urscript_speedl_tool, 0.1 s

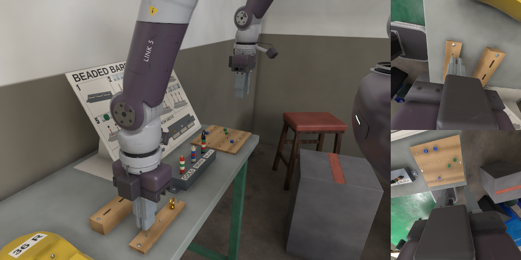R 154 229 837, 0 100 0, 46 0 89, 40. L -91 354 386, -1 100 0, -88 -1 47, 3. Base. Camera 389, 0 40 92, 100 -1 0

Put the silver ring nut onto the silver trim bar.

speedl(in_tool([0.000, 0.000, 0.000, 0.00, 0.00, 0.00]), a=5) # right
rq_move(147) # right
speedl(in_tool([-0.004, 0.005, -0.085, 0.00, 0.00, 0.00]), a=5) # left
rq_move(255) # left
set_base([0.000, 0.000, 0.00])
